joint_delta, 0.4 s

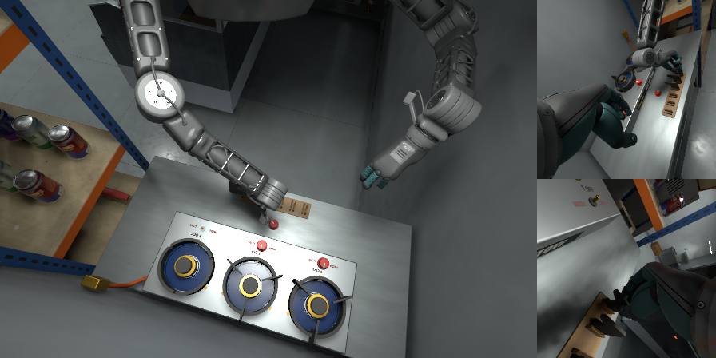R joints 62 1 -110 53 91 -99 160, 394 -51 66, -38 15 -91, -34 -94 -1, 8, tips 15 35 125, 23 58 126, 6 57 126, -10 40 66. L joints 22 61 -23 113 79 -69 -30, 486 286 313, 3 8 -100, -52 85 5, 36, tips 15 -22 124, 24 -72 126, 7 -72 126, -10 -40 66. Torso joints 530. Base. Camera 744 -35 917, -41 7 -91, 8 100 4

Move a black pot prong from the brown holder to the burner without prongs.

R492495497487491510499492t501509497i500492499m500493497r500499500 L500500500500500500500499t500501500i500500500m500500500r500500500 B500500500
